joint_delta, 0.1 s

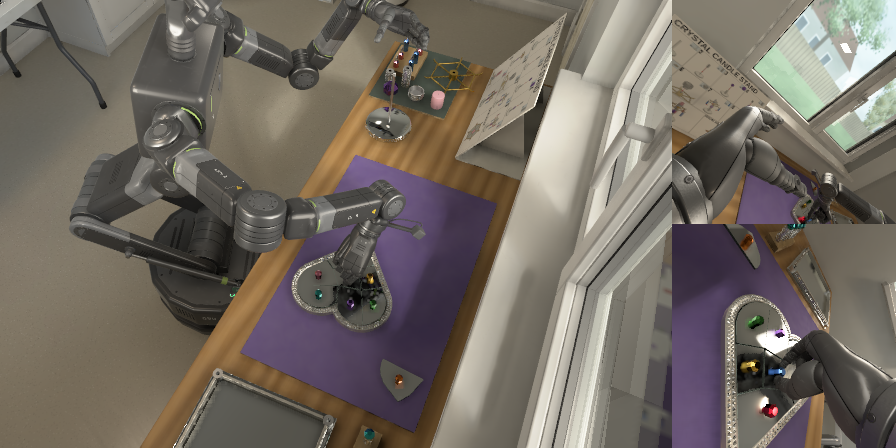R joints 114 46 -121 84 90 -109 137, 477 -395 37, -26 9 -96, -34 -94 0, 4, tips 14 35 124, 15 63 125, 7 45 63, -10 43 56, -22 42 51. L joints 56 14 5 102 72 -74 59, 581 122 331, 0 -100 -5, -100 0 -5, 96, tips 15 12 123, 21 -106 124, 4 -106 125, -13 -107 122, -28 -104 102. Torso joints 170. Base. Camera 468 -1047 1193, -2 57 -82, 100 5 1

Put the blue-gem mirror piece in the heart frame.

R504501502503501496501502t500498500i500502500m500500500r500500500l500500500 B500500500
